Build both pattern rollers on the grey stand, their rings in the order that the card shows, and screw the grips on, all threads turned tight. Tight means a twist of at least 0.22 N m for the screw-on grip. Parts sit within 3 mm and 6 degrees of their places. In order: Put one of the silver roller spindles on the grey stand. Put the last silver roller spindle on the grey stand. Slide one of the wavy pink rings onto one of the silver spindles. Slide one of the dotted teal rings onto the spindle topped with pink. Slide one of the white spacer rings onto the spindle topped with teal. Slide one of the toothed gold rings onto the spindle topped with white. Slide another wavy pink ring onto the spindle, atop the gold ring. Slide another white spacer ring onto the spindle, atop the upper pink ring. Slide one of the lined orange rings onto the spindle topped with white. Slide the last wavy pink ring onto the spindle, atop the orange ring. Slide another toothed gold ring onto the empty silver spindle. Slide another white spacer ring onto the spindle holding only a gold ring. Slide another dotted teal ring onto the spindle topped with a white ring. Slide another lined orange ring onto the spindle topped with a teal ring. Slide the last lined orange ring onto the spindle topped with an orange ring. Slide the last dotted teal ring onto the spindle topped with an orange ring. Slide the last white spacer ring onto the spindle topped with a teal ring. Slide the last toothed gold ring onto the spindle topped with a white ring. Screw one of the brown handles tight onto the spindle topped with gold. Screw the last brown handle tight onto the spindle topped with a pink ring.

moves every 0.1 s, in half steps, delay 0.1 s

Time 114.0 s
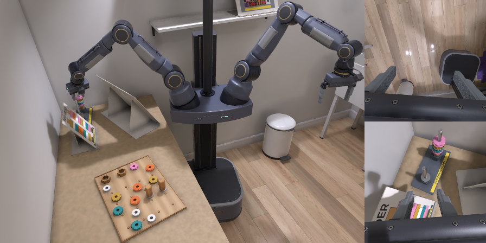C535 R339679571466586537573500568043e423585558 L659657500500600500400500491110e617576562

R547498403
R549500404
R550500402
R550498402
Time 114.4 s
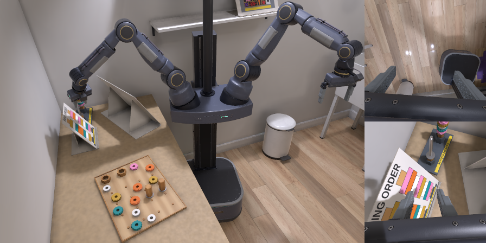C535 R349678550466586537573500568043e428582553 L659657500500600500400500491110e617576562

R548500401498502499500e503502481
R547500403e500506479
R546500405
R550500402
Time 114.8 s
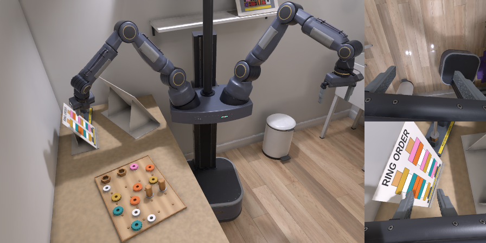C535 R359678529466587537574500567043e430582548 L659657500500600500400500491110e617576562

R550500402
R548498401
R548500406500500500500
R549502404
